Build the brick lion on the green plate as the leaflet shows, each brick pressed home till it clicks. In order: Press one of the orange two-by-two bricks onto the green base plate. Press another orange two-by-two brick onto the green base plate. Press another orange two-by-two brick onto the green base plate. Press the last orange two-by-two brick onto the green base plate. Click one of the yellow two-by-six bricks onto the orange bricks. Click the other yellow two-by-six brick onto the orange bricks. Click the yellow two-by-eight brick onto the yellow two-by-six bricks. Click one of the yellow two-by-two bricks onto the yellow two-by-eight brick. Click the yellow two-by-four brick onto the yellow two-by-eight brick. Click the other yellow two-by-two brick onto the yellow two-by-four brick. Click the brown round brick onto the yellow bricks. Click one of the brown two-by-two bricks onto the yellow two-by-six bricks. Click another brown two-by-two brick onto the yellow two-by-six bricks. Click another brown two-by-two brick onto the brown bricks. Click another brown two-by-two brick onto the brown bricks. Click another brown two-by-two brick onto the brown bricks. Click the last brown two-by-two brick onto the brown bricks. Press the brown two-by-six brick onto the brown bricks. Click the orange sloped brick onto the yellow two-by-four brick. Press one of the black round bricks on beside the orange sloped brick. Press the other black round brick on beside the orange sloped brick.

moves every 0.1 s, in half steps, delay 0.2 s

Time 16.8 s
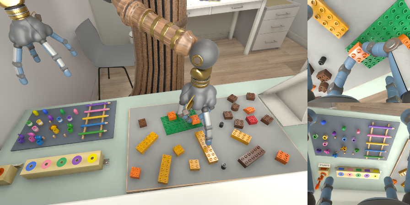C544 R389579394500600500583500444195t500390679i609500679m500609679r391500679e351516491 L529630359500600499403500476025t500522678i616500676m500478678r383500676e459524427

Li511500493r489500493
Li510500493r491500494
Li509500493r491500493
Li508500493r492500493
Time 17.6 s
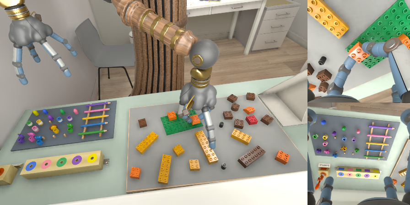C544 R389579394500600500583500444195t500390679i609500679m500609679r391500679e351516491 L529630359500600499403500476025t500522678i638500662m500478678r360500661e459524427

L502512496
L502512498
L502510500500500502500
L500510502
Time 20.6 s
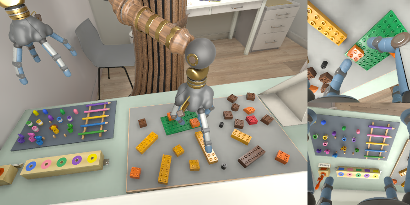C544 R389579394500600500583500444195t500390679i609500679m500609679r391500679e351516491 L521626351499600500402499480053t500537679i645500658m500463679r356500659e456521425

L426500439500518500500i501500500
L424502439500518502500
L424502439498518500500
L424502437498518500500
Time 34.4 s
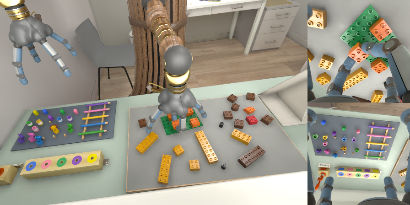C544 R389579394500600500583500444195t500390679i609500679m500609679r391500679e351516491 L510630354500600500475500597025t500521678i616500677m500477678r380500676e495544456

Li510500494
Li511500493
Li512500493r495500496
Li512500492r495500496
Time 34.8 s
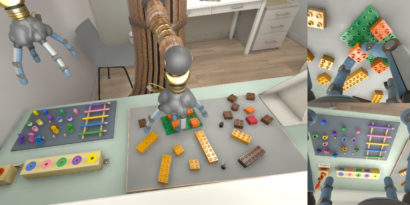C544 R389579394500600500583500444195t500390679i609500679m500609679r391500679e351516491 L510630354500600500475500597025t500521678i623500672m500477678r376500673e495544456

Li511500492r494500495
Li509500493r492500494
Lr491500493
hold
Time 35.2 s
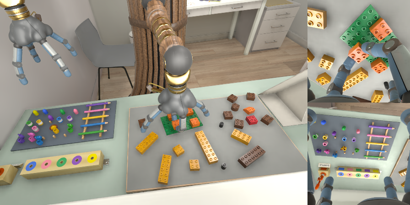C544 R389579394500600500583500444195t500390679i609500679m500609679r391500679e351516491 L510630354500600500475500597025t500521678i636500664m500477678r370500669e495544456

hold
L496506504
L494512504498500502500
L496512504
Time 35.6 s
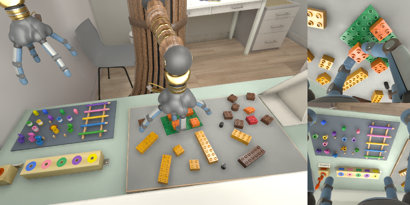C544 R389579394500600500583500444195t500390679i609500679m500609679r391500679e351516491 L510631354500600500475500597025t500521678i640500661m500477678r363500663e495544456

L500510502
L502508502
L502506502
L504502500
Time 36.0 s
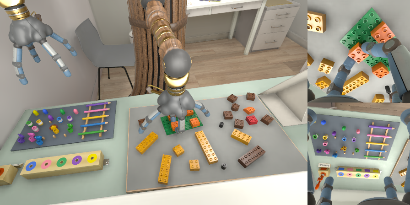C544 R389579394500600500583500444195t500390679i609500679m500609679r391500679e351516491 L509634354499600499475500597025t500521678i640500661m500477678r362500662e494543456

L508500500
L504500502
L496500506
L498502504
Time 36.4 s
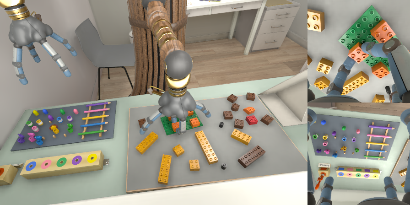C544 R389579394500600500583500444195t500390679i609500679m500609679r391500679e351516491 L510634354499600499475500597025t500521678i640500661m500477678r362500662e495544456

L500504502
L502510500
L502516500
L502514502
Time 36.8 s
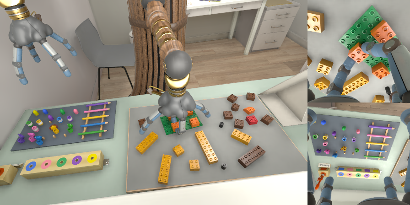C544 R389579394500600500583500444195t500390679i609500679m500609679r391500679e351516491 L510635354499600499475501597024t500521678i640500661m500477678r362500662e494543456

Lr498500498
L502512500
hold
Lt500481489m500529483
L502508502t500493497m500510495r500500501
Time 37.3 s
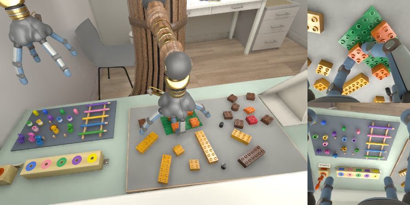C544 R389579394500600500583500444195t500390679i609500679m500609679r391500679e351516490 L510635354499600500475500597024t500521678i640500661m500477678r361500661e495544455

L502502502t500501500m500499500
Lm500499500r501500501
L502502500t500502500m500499500r501500500
L502500500t500502500m500498500
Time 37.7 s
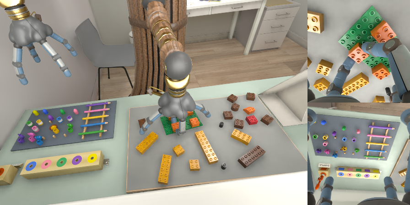C544 R389579394500600500583500444195t500390679i609500679m500609679r391500679e351516490 L510635354499600500475500597027t500522678i640500661m500475679r361500662e495544455

L500496502t500507500i501500500m500495500r498500499
L494484498500498500500t500514500i502500500m500489500r495500498e508502498
L482472493500496500500i501500500e510502496
L461470479500486500500t500507501i502500499r496500498
L441476470500474500500i503500498r498500498
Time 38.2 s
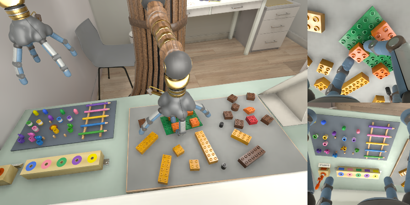C544 R389579394500600500583500444195t500390679i609500679m500609679r391500679e351516491 L509634354499600500475500597040t500530678i642500660m500470679r359500661e495544456

L439486470500470500500r498500498
L443492472500472500500i502500498
L441494470500472500500
L435494466498470500500
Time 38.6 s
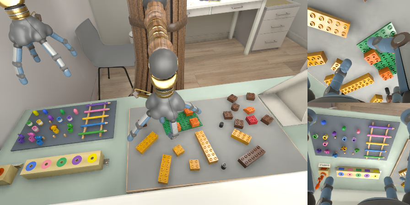C544 R389579394500600500583500444195t500390679i609500679m500609679r391500679e351516491 L498629348500600500459500591054t500537679i645500658m500463679r355500658e496544451

L435496466498474500500
L447498474498486500500i501500500
L469500485498494500500
L488500494
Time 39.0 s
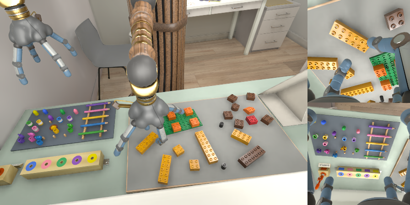C544 R389579394500600500583500444195t500390679i609500679m500609679r391500679e351516491 L484628341500600501441499581054t500537679i645500657m500463679r354500657e484539443

hold
hold
hold
hold
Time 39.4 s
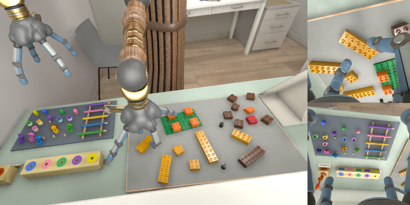C544 R389579394500600500583500444195t500390679i609500679m500609679r391500679e351516491 L480629338500600500439500579054t500537679i646500657m500463679r354500657e480538441

L500516504t500498500m500502500
L500530506t500495500m500505500
L500532506t500495500
L500526504t500495500m500505500
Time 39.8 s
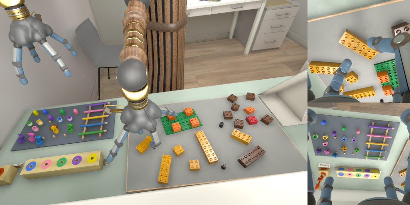C544 R389579394500600500583500444195t500390679i609500679m500609679r391500679e351516491 L480631338500600500439500579052t500536679i646500657m500464679r354500657e481538440

L502516502t500495500m500505500
L502504502t500495500m500505500
L500500502t500495500m500505500
Lt500495500m500505500
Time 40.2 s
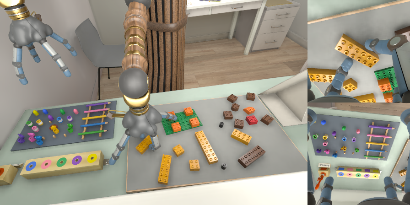C544 R389579394500600500583500444195t500390679i609500679m500609679r391500679e351516491 L480636339500600500439500579039t500529679i646500657m500470679r354500657e481538440

Lt500495500m500505500
L502494504t500495500m500505500
L506478506500498500500t500495498m500507497r500500501
L512462510500494500500t500486492i496500503m500522488r504500504
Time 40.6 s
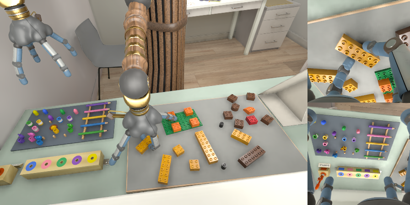C544 R389579394500600500583500444195t500390679i609500679m500609679r391500679e351516491 L480636339500600500439500579030t500524679i646500657m500474679r354500657e481538440

L531460519500484500500t500477485i493500506m500534477r508500506
L547466530500474500500t500475483i492500507m500537474r508500506e509508530
L555478536500466500500t500475484i492500506m499537474r508500506e505506530
L555486536500464500500i492500506m498537475r508500506e497502526
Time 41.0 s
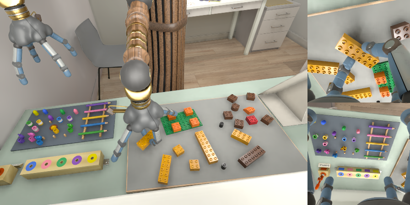C544 R389579394500600500583500444195t500390679i609500679m500609679r391500679e351516491 L485629341500600500432500573025t500521678i642500661m501476678r360500662e484540446

L555492536502462500500t500476485i492500506r508500505
L553494536502462500500i492500505r508500505
L555496536502464500500i492500505r508500505
L557496536500464500500i495500503r508500505
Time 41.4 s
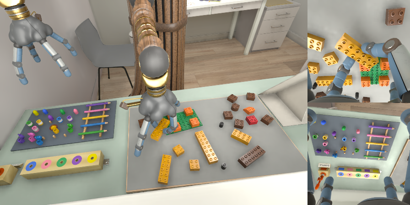C544 R389579394500600500583500444195t500390679i609500679m500609679r391500679e351516491 L495626348500600499416500555025t500521678i634500668m501476678r368500668e483540451

L555494534500464500500i494500503r509500505
L555494534502464498500r509500504
L555496534502464498500i495500502m497537475r507500504
L555498536502464500500i495500502e484492497
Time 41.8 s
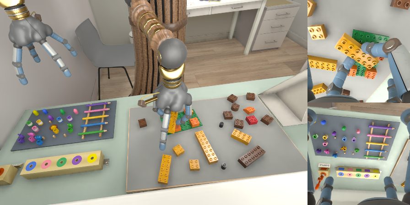C544 R389579394500600500583500444195t500390679i609500679m500609679r391500679e351516491 L507625355499600499405499530025t500521678i626500673m501476678r377500673e477538454

L559500536502464500500i495500502e490494496
L559502536500468498500i495500502e492496494
L547510530500480498500e498500496
L533516521500492498500
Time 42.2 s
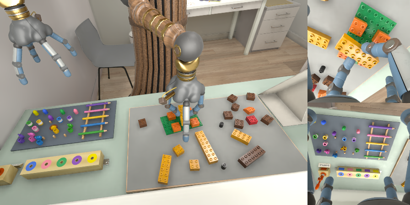C544 R389579394500600500583500444195t500390679i609500679m500609679r391500679e351516491 L520625363499600499400499502025t500521678i619500675m501476678r383500677e473536454

L516512511502498500500
L506504504
hold
L500498502500500498500
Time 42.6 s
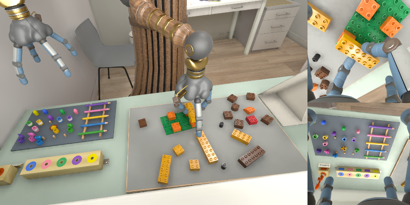C544 R389579394500600500583500444195t500390679i609500679m500609679r391500679e351516491 L527628367500600500400500493025t500521678i616500677m500476678r384500677e473536453

L500498502
hold
hold
hold
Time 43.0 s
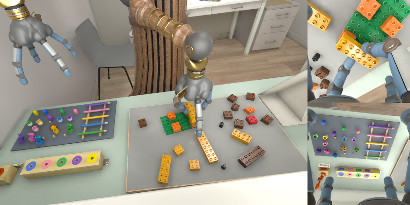C544 R389579394500600500583500444195t500390679i609500679m500609679r391500679e351516491 L527628367501600500400501493025t500521678i616500677m500476678r384500677e473536454

L500500496500494500500
L498502494500488498500
L498506496
L500506500
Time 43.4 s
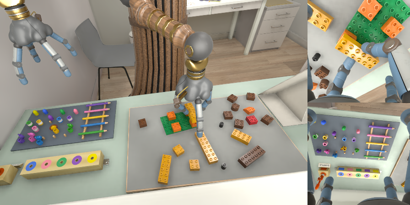C544 R389579394500600500583500444195t500390679i609500679m500609679r391500679e351516491 L527628366501600500401501490025t500521678i616500677m500476678r384500677e472536453

L504502506
L506500508
L500500504
L496500498
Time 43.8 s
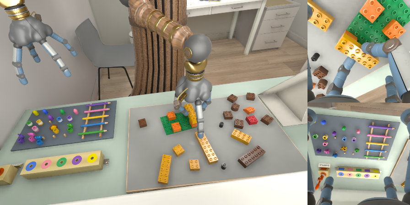C544 R389579394500600500583500444195t500390679i609500679m500609679r391500679e351516491 L527629367502600500401502487025t500521678i616500677m500476678r384500677e472536452

L498502500m498538474
L502504502
L502510504
L502514504
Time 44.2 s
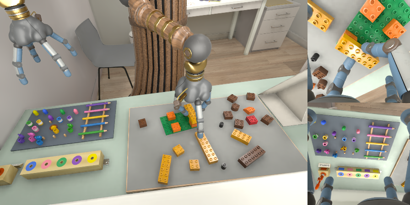C544 R389579394500600500583500444195t500390679i609500679m500609679r391500679e351516491 L527629366502600500401502488025t500521678i616500677m500476678r384500677e472536452

hold
hold
hold
L502516502
L502522502
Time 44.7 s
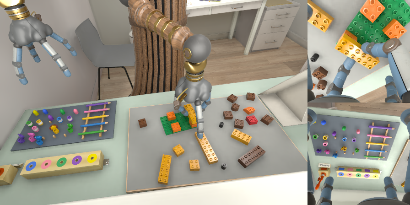C544 R389579394500600500583500444195t500390679i609500679m500609679r391500679e351516491 L527630366502600500401502488025t500521678i616500677m500477678r384500677e472536452

L502524504
L502526504m500536476e512506500
Le514506499
hold
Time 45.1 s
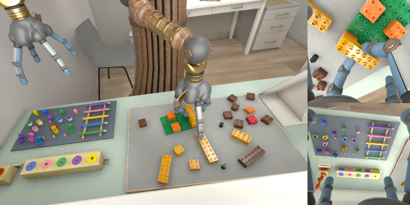C544 R389579394500600500583500444195t500390679i609500679m500609679r391500679e351516491 L527631366502600500401502488024t500521677i616500677m500477677r384500677e473536452

hold
hold
L502512504t500487493m500519490
L502504504t500499500m500501500
L502502504t500501500m500499500
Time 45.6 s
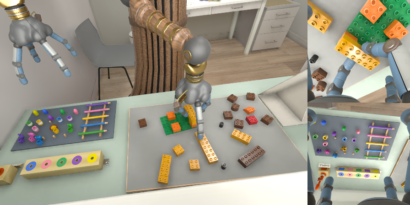C544 R389579394500600500583500444195t500390679i609500679m500609679r391500679e351516490 L527631366502600500401502487024t500521678i616500677m500477677r384500677e473536452

Lt500501500m500499500
L502502504t500502499m500499499
L502494502t500502499m500498499
L502478502t500510500i512500494m500491500r488500493
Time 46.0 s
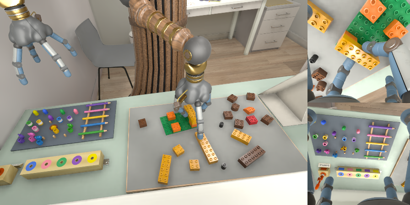C544 R389579394500600500583500444195t500390679i609500679m500609679r391500679e351516491 L527631366501600500401501487030t500524678i616500677m500475678r384500677e472536452

L500462500t500513500i517500491m500489501r480500488
L492456488t500510501i517500490m500491502r478500486e498500498
L483460473500504502500i516500489r482500488
L472478447500510502500i514500490r488500491
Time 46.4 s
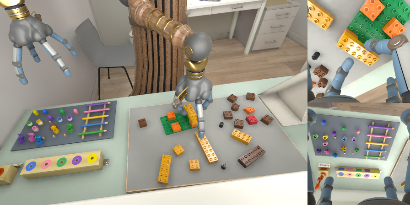C544 R389579394500600500583500444195t500390679i609500679m500609679r391500679e351516491 L527627366502600500401502487044t500532678i625500673m500468677r375500672e471535452

L461498425500514500500r493500494
L453510416500518500500i507500495r497500497e544512456
L453512414498518502500r497500497
L455510420498518502500
